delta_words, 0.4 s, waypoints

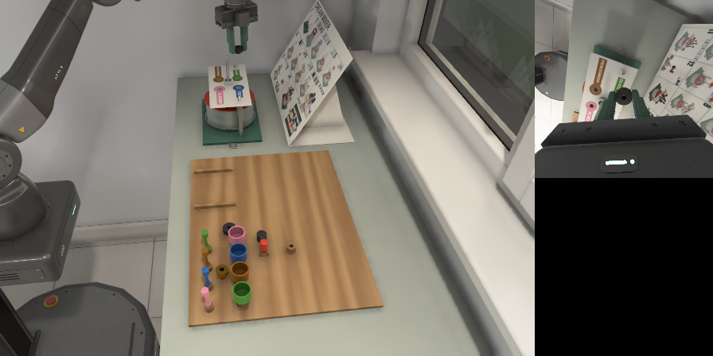R -82 569 1217, 0 100 -1, 85 0 53, 28. Base. Camera 773, 0 66 75, 100 0 0

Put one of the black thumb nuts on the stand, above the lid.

R left 17 down 20 away 30 ccw 5 close 28 B500500499
